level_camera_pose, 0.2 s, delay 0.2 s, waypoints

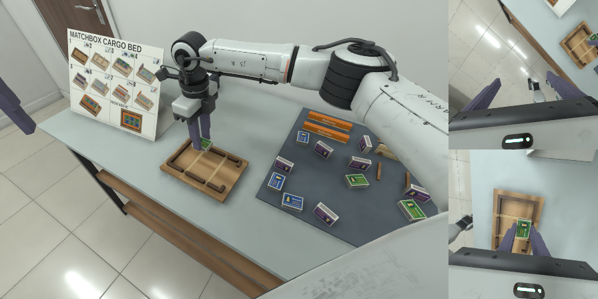R -67 437 426, 1 100 0, 49 0 87, 36. L -379 218 223, 0 100 0, 93 0 38, 128. Base. Head -22 48. Camera 524, 0 74 67, 100 0 0
R483609357501600500549500587036 L405554306500600500593500538128 B500500500 E500500

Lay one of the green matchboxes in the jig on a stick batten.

R477616358500600500551500586033 E499500
